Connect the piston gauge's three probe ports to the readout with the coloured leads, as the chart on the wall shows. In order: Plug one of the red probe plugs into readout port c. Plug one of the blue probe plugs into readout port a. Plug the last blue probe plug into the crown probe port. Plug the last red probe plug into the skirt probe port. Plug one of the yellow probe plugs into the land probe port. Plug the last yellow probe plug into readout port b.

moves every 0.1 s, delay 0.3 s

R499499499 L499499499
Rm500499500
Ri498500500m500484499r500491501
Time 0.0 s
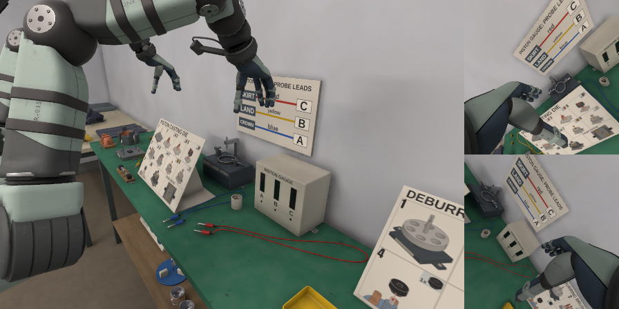C523 R514528397499600500567500574081t513490603i518589604m503590605r489590602e440493354 L447529471499600500432499426080t513510603i518411604m503411605r489410602e370496429

Ri496500500m500463488r500464495 L499500499
Ri496500500m501452468r502446473
Ri497500500m502462463r502455456
Rm502482471r502478459
Rm501495487r501496477
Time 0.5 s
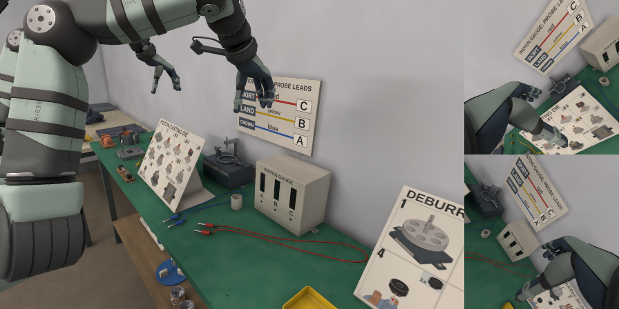C523 R514528397499600500567500574074t513490603i515589604m503564600r489568602e440493354 L447530471499600500432499426080t513510603i518411604m503411605r489410602e371496429

R499500499m500498494
Rm500500496r500500497
R500501499
R503503500502500501500
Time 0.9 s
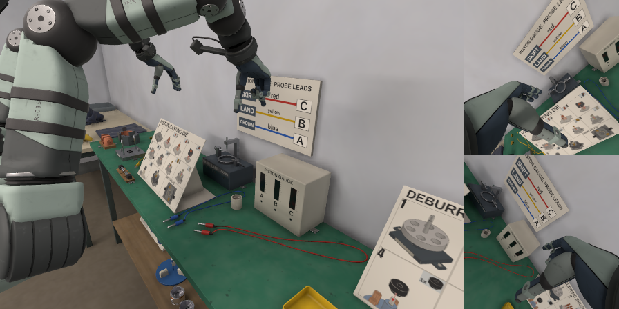C523 R514528397499600500567500574061t513489603i513589604m505536566r492534557e440493354 L447530471499600500432499426080t513510603i518411604m503411605r489410602e370496429

R508509502504500503500e511499496
R515516504506500505500e518499492
R520524505508501506500e524500490
R524531506510502507500e529501487
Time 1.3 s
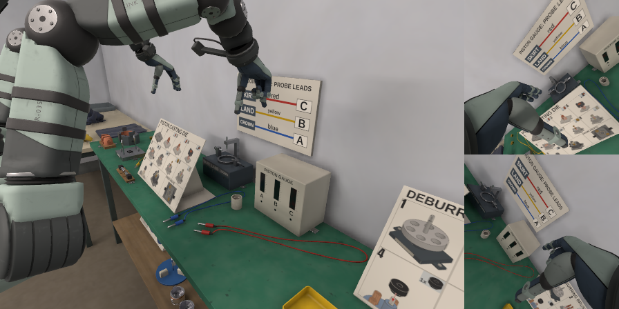C523 R516530398497600503567500574061t513489603i513589604m505537563r491534556e442493353 L447529472500600499432499426080t513510603i518411604m503411605r489410602e370496429

R524538507511502508500e534502484
R523543507512503509500e538504481
R520549507511504509500e540507478
R516552507510505508500e542511476
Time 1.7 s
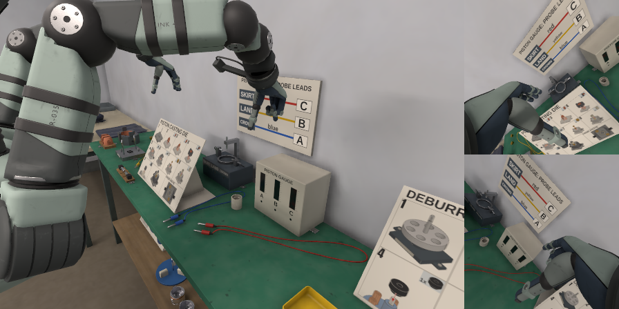C523 R525543401487598516569497572061t513489603i513589604m505537563r491534556e453493347 L447530471499600499432499426080t513510603i518411604m503411605r489410602e371496429

R510554506509505508500e542515474
R504553505507505508500e541519472
R497550503505505507500e539522471
R491546502503504505500e536524470
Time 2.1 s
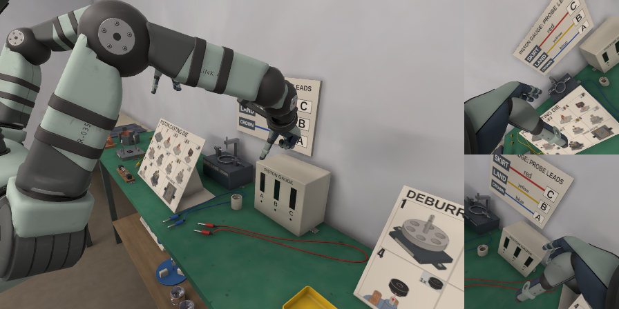C523 R532562405477593530573496568061t513489603i513589604m505537563r491534556e466496340 L447530471499600500432499426080t513510603i518411604m503411605r489410602e370496429

R487539500502503504500e532526470
R485533498501502503500e529528471
R485525496500502501500e524527473
R486519495499501500500e519526476
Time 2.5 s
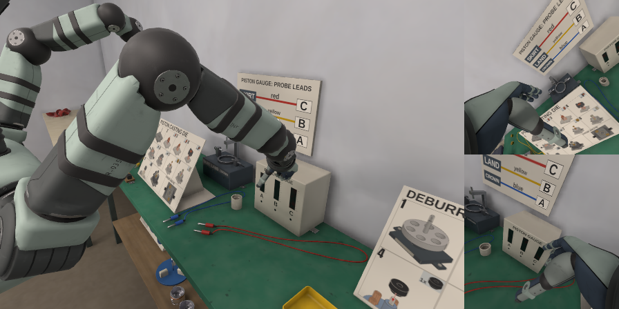C523 R531582406470588538578499563061t513489603i513589604m505537563r491534556e482504327 L448529471499600500432499426080t513510603i518411604m503411605r489410602e370496429

R487513494499500499500e515524479
R489509493e512521482
R492506494499499499500e509516487
R494504495499499499500e506513491
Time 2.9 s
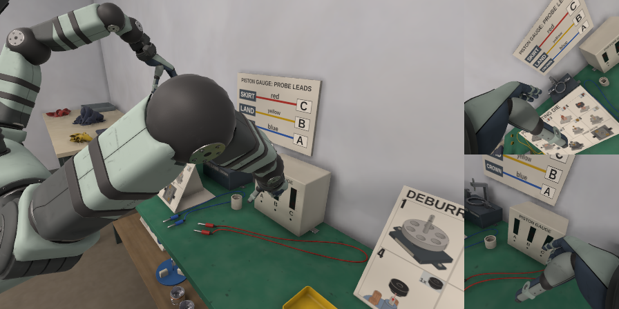C523 R525593404470587539579500561061t513489603i513589604m505537563r491534556e494518312 L448530471499600500432499426080t513510603i518411604m503411605r489410602e370496429

R496501497499500499500e503508496
Re502504499
R498499500
hold
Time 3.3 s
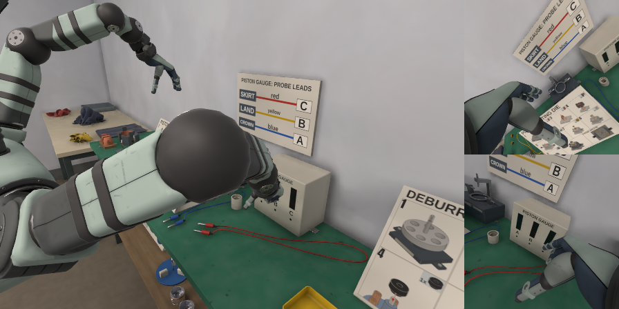C523 R523595402471588537579500561061t513489603i513589604m505537563r491534556e496523307 L448530471499600500432499426080t513510603i518411604m503411605r489410602e371497429

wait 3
R498498500
R497498500
hold
hold
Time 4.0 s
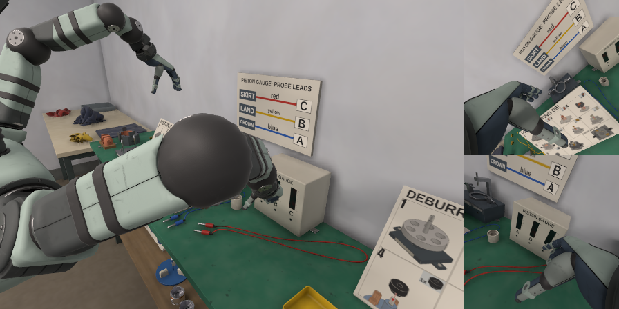C523 R523595402471588537579500561061t513489603i513589604m505537563r491534556e496524307 L448529471499600500432499426080t513510603i518411604m503411605r489410602e370496429

R498499499
hold
R496501501500499500500t500503501i500498501
R490506505500496500500t500506501i500494501
R482513510500492499500t500508500i499491499
R475520514500489499500t500510495i500490494
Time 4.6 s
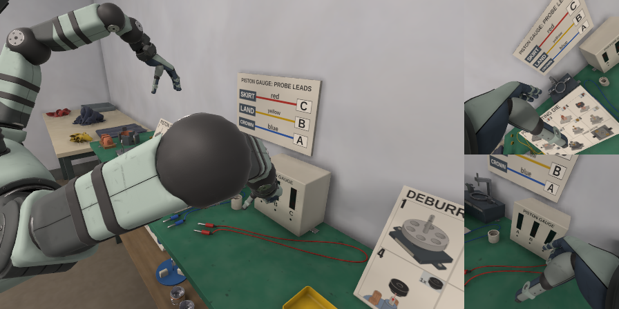C523 R522595402471588537579500561061t513489603i513589604m505537563r491534556e496524306 L448529471499600500432499426080t513510603i518411604m503411605r489410602e370496429

R471524516500486500500t500511490i500490490
R467527518500485500500t500511487i500492487
R465529519500484500500t500510490i500491491
R465531520500483500500t500510494i500491495
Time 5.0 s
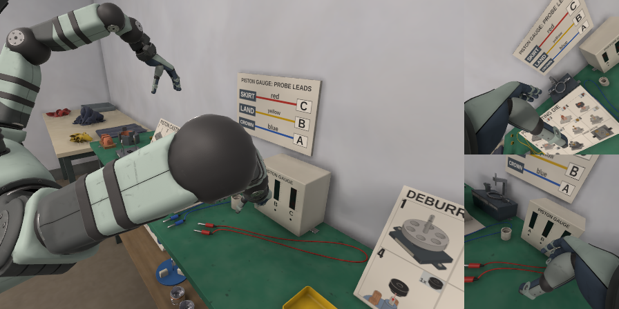C523 R515602406467588533571500571044t513500602i513576602m505537563r491534556e498525311 L448529471499600500432499426080t513510603i518411604m503411605r489410602e370496429

R466531519500483500500t501511498i501490499
R468532518500484500500t501510499i501490500
R470533516500484500500t501503500i501495500
R477532512501486500500i501496500
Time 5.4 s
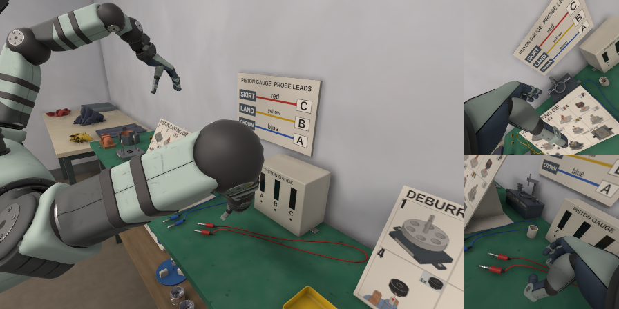C523 R499617415459589523549500587024t513514591i513564592m505537563r491534556e502531326 L448529471499600500432499426080t513510603i518411604m503411605r489410602e370496429

R483530507501488500500t500498500i500498500
R489523503500491500500t500501500
R494515502500494500500t500504500
R497507500t500503499i501496499m500500499
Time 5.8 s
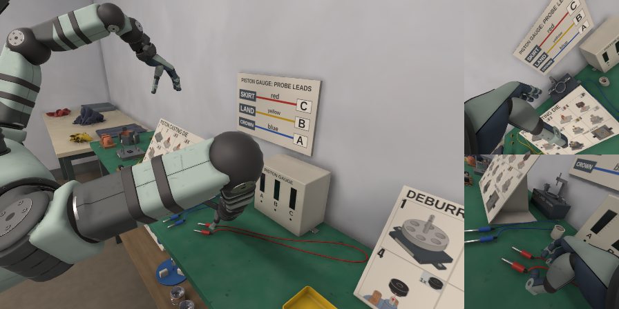C523 R489631421455588514530500595017t514518591i514557592m505537563r491534556e503539339 L447530471499600500432499426080t513510603i518411604m503411605r489410602e370496429

Rt500501500i500500499m500500499
Ri500499500
Rt500501500i499502500m500500501
Rm500500501
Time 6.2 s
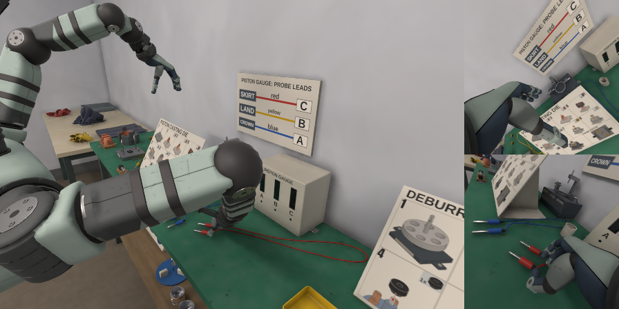C523 R487635421455588511524500597012t514521590i515555591m505537562r491534556e504542341 L447529471499600500432499426080t513510603i518411604m503411605r489410602e370496429

Ri500501500
hold
R499499500
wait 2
R496506501500501500500
R493513503500502500500
R492514503
R493511502
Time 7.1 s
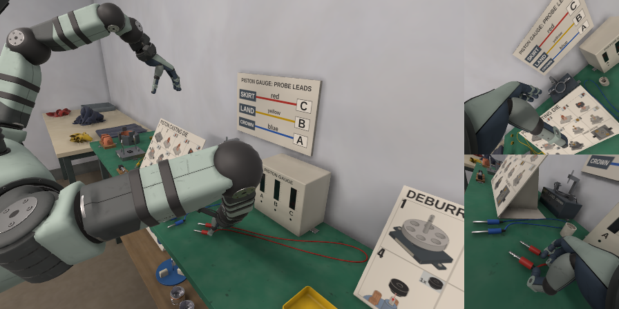C523 R487635421455588512525500597012t514522590i514557591m505537563r491534556e504543342 L447529471499600500432499426080t513510603i518411604m503411605r489410602e370496429

R495509501
R496506500
R497503500
hold
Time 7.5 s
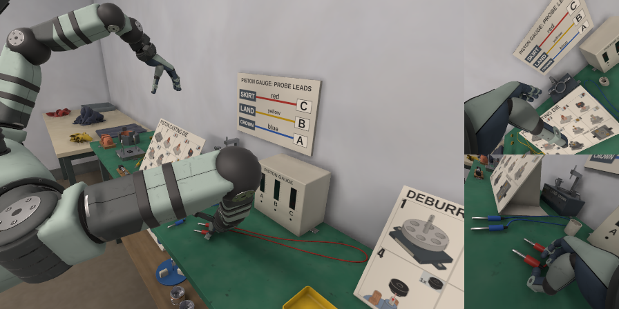C523 R484640422455588512526500596012t514522590i514557591m505537563r491534556e504546344 L447530471499600500432499426080t513510603i518411604m503411605r489410602e370496429

hold
hold
R499500499
hold
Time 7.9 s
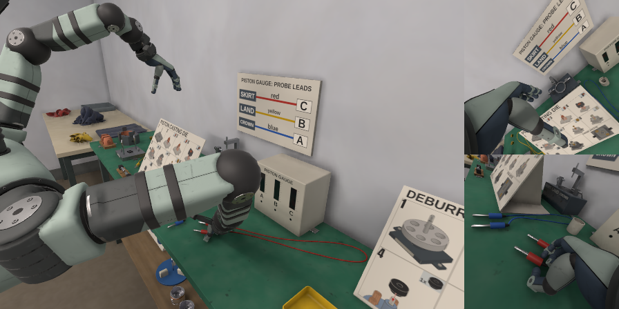C523 R484642423455588512526500596012t514522590i514557591m505537563r491534556e504547345 L447529471499600500432499426080t513510603i518411604m503411605r489410602e370496429

hold
hold
hold
hold
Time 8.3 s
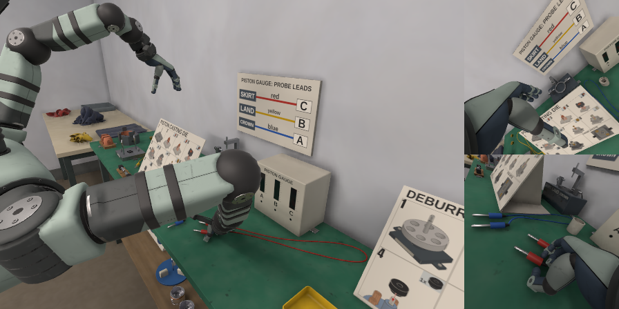C523 R484642423455588512526500596012t514522590i514557591m505537563r491534556e504547345 L447529471499600500432499426080t513510603i518411604m503411605r489410602e370496429

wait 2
R498500500t500503500i500497500
R496501501t500505500i500495500
R497501502
Ri500495500
R499501501i500495500
Rt500501500
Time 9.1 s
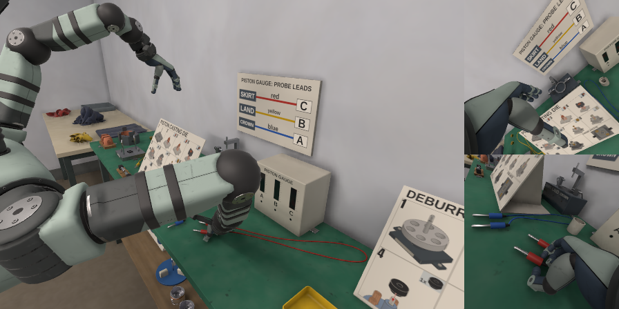C523 R483642423455588512526500596009t514524590i515555591m505537563r491534556e504548346 L447529471499600500432499426080t513510603i518411604m503411605r489410602e370496429

Rt500497500i500499500
Rt501506497i502493496m500500499r500500499
Rt502514493i503486492m500500497r500500497
Rt503520489i504482487
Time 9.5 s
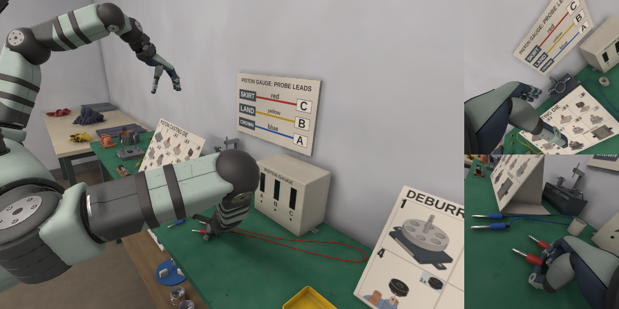C523 R483642424455588512526500596005t514526590i515550592m505537563r491534555e503548346 L447529471499600500432499426080t513510603i518411604m503411605r489410602e370496429

Rt502515493i503486492m500500497
Rt502515493m500500497r500500498
Rt502517491i503485491r500500498
Rt502519489i504483489m500500497r500500498
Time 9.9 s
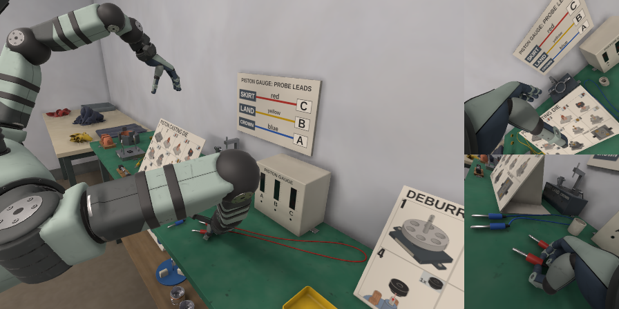C523 R483643424455588512526500596002t515527589i516548590m505537560r491534553e503548346 L447530471499600500432499426080t513510603i518411604m503411605r489410602e370496429

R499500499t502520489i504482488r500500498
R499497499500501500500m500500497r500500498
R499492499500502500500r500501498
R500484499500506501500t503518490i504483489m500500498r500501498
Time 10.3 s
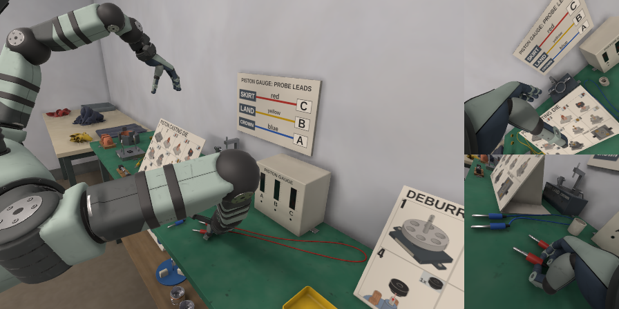C523 R483643424455588512526500596002t515528589i516548591m505537557r491534551e503548346 L447529471499600500432499426080t513510603i518411604m503411605r489410602e370496429

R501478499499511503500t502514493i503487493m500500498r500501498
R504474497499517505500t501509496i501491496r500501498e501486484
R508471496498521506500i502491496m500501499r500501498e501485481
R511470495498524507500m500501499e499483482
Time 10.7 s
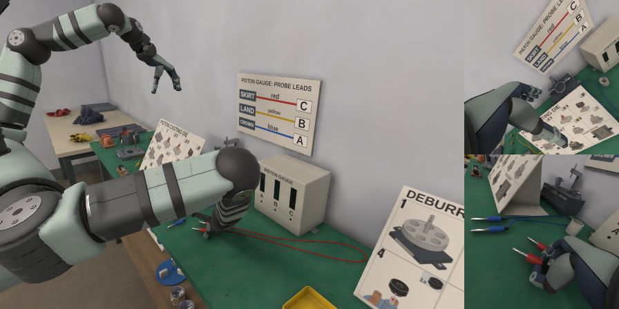C523 R483638423455588515532501595002t514528590i515548591m505537554r491535549e503544344 L448530471499600499432499426080t513510603i518411604m503411605r489410602e370496429

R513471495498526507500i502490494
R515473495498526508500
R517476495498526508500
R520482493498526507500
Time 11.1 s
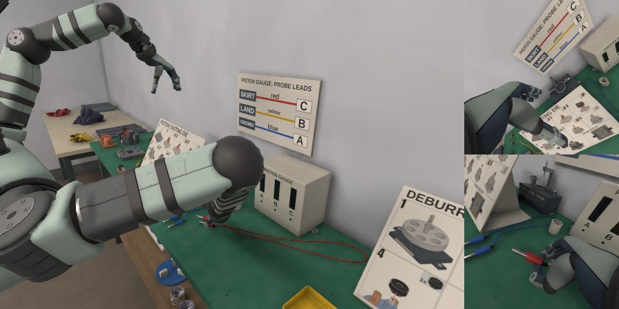C523 R486628422453584525556507583002t514528590i516548592m505537553r491536547e504538337 L447529471499600500432499426080t513510603i518411604m503411605r489410602e370496429

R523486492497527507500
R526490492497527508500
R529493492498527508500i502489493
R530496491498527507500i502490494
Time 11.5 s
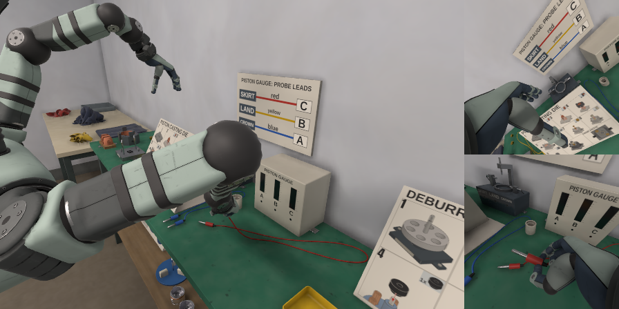C523 R496617420457580543584518552003t514528590i515548592m505538552r491536547e501530331 L447529471499600500432499426080t513510603i518411604m503411605r489410602e370496429

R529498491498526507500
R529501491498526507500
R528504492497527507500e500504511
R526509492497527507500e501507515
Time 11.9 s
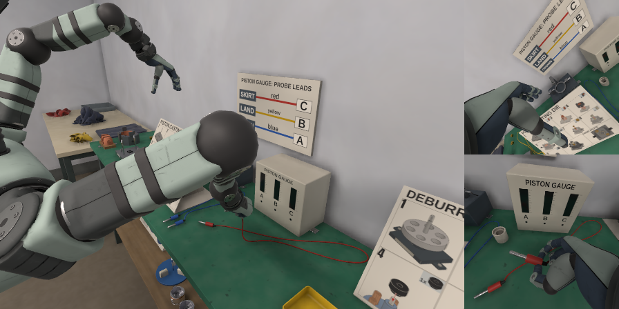C523 R508615417467577555594529515002t514528590i517548592m505538552r491536547e500528332 L447529471499600500432499426080t513510603i518411604m503411605r489410602e370496429

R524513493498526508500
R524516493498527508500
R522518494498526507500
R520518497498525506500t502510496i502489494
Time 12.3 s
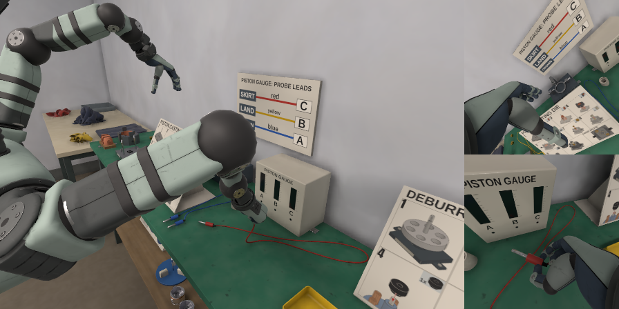C523 R519617414480576562591538483003t514528590i515548592m505538552r491536547e500529335 L447529471499600500432499426080t513510603i518411604m503411605r489410602e370496429

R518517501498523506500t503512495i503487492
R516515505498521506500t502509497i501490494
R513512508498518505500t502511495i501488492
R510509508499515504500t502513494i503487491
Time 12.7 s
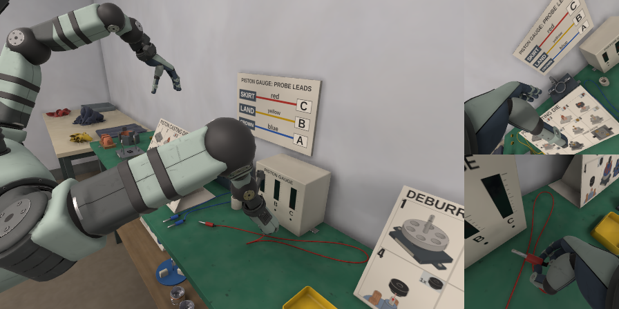C523 R530625412495576565573547450003t514528590i516548592m505538552r491536547e500534343 L448529471499600500432499426080t513510603i518411604m503411605r489410602e370496429

R507507507499511503500t502516492i503485490
R503503503500506501500t502515493i503486491
Rt502512494i502488492
Rt502509496i502490494
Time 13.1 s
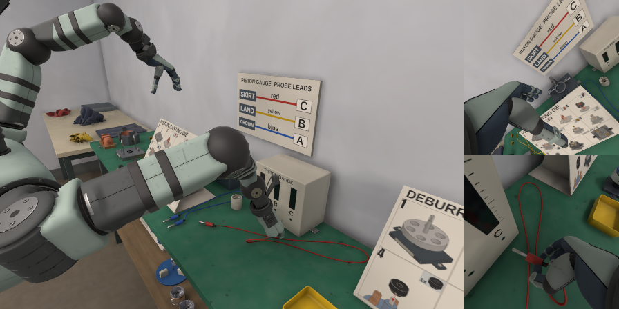C523 R537631415506578562552551432003t515528590i515548591m505538552r491536547e499540353 L447530471499600500432499426080t513510603i518411604m503411605r489410602e370496429

hold
hold
hold
hold
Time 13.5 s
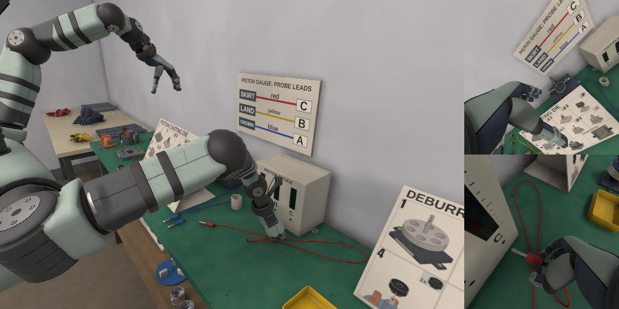C523 R538632416509578562548551429003t515528590i516548591m505538552r491536547e498542355 L447529471499600500432499426080t513510603i518411604m503411605r489410602e370496429

R501500502500503500500
R504500504500505500500
R506500506500506500500
R506499506500505500500
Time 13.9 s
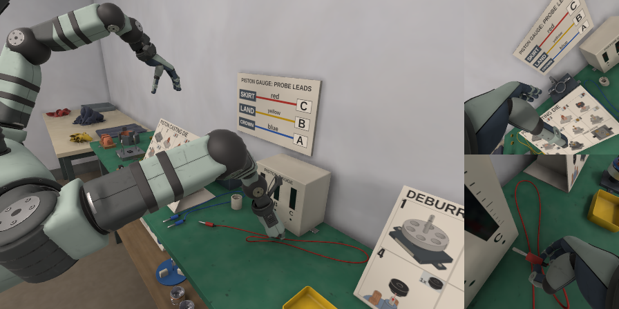C523 R538632416509578562548551429003t515527590i515548591m505538552r491536547e498542356 L447530471499600500432499426080t513510603i518411604m503411605r489410602e370496429

R505499505
R505499503
R505499503
R505499503
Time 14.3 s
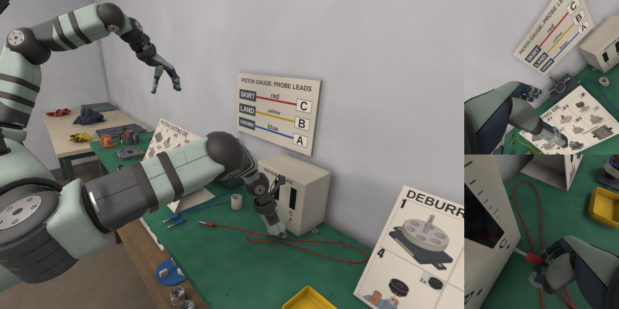C523 R541632419513578561542551425003t515527590i515548591m505538552r491536547e496545360 L447530471499600500432499426080t513510603i518411604m503411605r489410602e370496429

Rt501511496i502489493
Rt502513494i503487491
Rt503515493i503485490
Rt504517491i502484490
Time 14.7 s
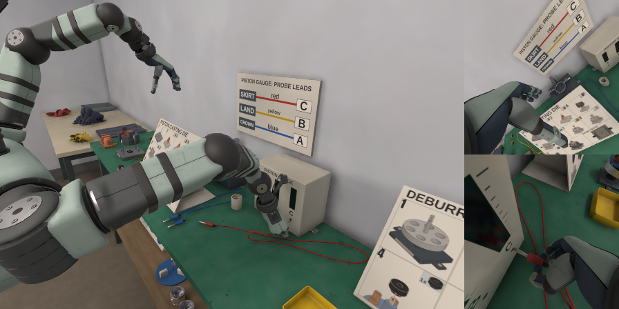C523 R542632419513578561542551425003t514528590i515548591m505538552r491536547e496546362 L447529471500600500432500426080t513510603i518411604m503411605r489410602e370496429

Rt504519489i503483489
Rt504520489
hold
R498499499
